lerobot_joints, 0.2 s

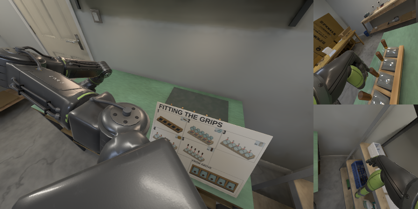R joints 123 40 -81 88 -93 97 -132, 505 -190 505, 0 0 -100, 100 0 0, 96, tips 15 -12 123, 21 106 124, 4 106 125, -13 107 122, -28 104 102. L joints 71 134 -104 96 64 -96 142, -120 692 162, -22 9 -97, 97 -9 -22, 0, tips 21 -44 80, 18 -48 125, 6 -43 74, -10 -40 67, -22 -38 60. Torso joints 446. Base. Head 66 46. Camera 53 75 616, 28 63 -72, 91 -41 0
{"right_j1.pos": 123.2, "right_j2.pos": 40.0, "right_j3.pos": -80.8, "right_j4.pos": 87.9, "right_j5.pos": -93.1, "right_j6.pos": 96.7, "right_j7.pos": -132.4, "right_grip.pos": 100, "right_thumb_x.pos": 14.9, "right_thumb_y.pos": -12.0, "right_thumb_z.pos": 123.1, "right_index_x.pos": 21.1, "right_index_y.pos": 105.7, "right_index_z.pos": 124.2, "right_middle_x.pos": 3.9, "right_middle_y.pos": 106.3, "right_middle_z.pos": 125.3, "right_ring_x.pos": -12.5, "right_ring_y.pos": 106.7, "right_ring_z.pos": 121.6, "right_little_x.pos": -28.1, "right_little_y.pos": 104.4, "right_little_z.pos": 102.2, "left_j1.pos": 71.0, "left_j2.pos": 133.7, "left_j3.pos": -104.4, "left_j4.pos": 96.1, "left_j5.pos": 64.3, "left_j6.pos": -96.2, "left_j7.pos": 141.5, "left_grip.pos": 0, "left_thumb_x.pos": 20.9, "left_thumb_y.pos": -44.3, "left_thumb_z.pos": 80.4, "left_index_x.pos": 17.7, "left_index_y.pos": -48.0, "left_index_z.pos": 124.7, "left_middle_x.pos": 6.1, "left_middle_y.pos": -43.4, "left_middle_z.pos": 74.5, "left_ring_x.pos": -9.9, "left_ring_y.pos": -39.9, "left_ring_z.pos": 66.5, "left_little_x.pos": -22.2, "left_little_y.pos": -38.4, "left_little_z.pos": 59.6, "t1.pos": 445.7, "forward.pos": 0.0, "left.pos": 0.0, "turn_left.pos": 0.0, "pan.pos": 66.0, "tilt.pos": 46.0}

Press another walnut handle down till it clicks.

{"right_j1.pos": 123.3, "right_j2.pos": 39.9, "right_j3.pos": -80.8, "right_j4.pos": 87.9, "right_j5.pos": -93.1, "right_j6.pos": 96.7, "right_j7.pos": -132.4, "right_grip.pos": 100, "right_thumb_x.pos": 14.9, "right_thumb_y.pos": -12.0, "right_thumb_z.pos": 123.1, "right_index_x.pos": 21.1, "right_index_y.pos": 105.6, "right_index_z.pos": 124.3, "right_middle_x.pos": 3.9, "right_middle_y.pos": 106.3, "right_middle_z.pos": 125.3, "right_ring_x.pos": -12.6, "right_ring_y.pos": 106.7, "right_ring_z.pos": 121.6, "right_little_x.pos": -28.2, "right_little_y.pos": 104.3, "right_little_z.pos": 102.2, "left_j1.pos": 71.5, "left_j2.pos": 133.2, "left_j3.pos": -105.6, "left_j4.pos": 95.8, "left_j5.pos": 64.2, "left_j6.pos": -95.6, "left_j7.pos": 142.1, "left_grip.pos": 0, "left_thumb_x.pos": 20.9, "left_thumb_y.pos": -44.4, "left_thumb_z.pos": 80.5, "left_index_x.pos": 17.1, "left_index_y.pos": -48.8, "left_index_z.pos": 125.2, "left_middle_x.pos": 6.1, "left_middle_y.pos": -43.4, "left_middle_z.pos": 74.7, "left_ring_x.pos": -10.0, "left_ring_y.pos": -39.9, "left_ring_z.pos": 66.4, "left_little_x.pos": -22.2, "left_little_y.pos": -38.4, "left_little_z.pos": 59.5, "t1.pos": 445.7, "forward.pos": 0.1, "left.pos": 0.0, "turn_left.pos": 0.0, "pan.pos": 65.9, "tilt.pos": 46.0}
